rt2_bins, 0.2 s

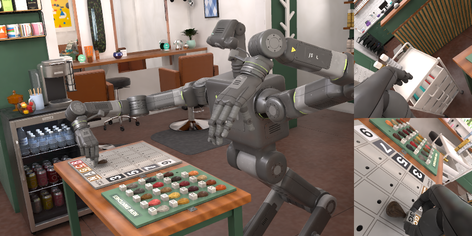R 544 -327 885, 0 0 -100, 0 100 0, 10, tips 15 29 124, 15 63 125, 6 45 62, -10 42 56, -22 42 51. L 440 433 1149, 0 0 -100, -100 0 0, 96, tips 15 12 123, 21 -106 124, 4 -106 125, -13 -107 122, -28 -104 102. Base. Camera 1007 1127 1430, -50 -83 -26, -84 53 -8

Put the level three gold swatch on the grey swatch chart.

0 128 128 124 128 128 128 255 128 128 128 128 128 128 128 128 128 128 128 128 128 128 128 128 128 128 128 128 128 0 128 128 128 128 128 128 128 128 128 128 128 128 128 128 128 128 128 128
